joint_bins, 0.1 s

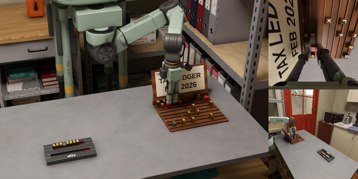R joints -95 110 77 121 66 90 -117, 562 192 58, 0 0 -100, 100 -2 0, 22. Torso joints 597. Base. Camera 1943 -467 998, -81 29 -51, 34 94 0

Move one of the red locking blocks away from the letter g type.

128 128 129 129 129 127 127 48 128 128 128 128
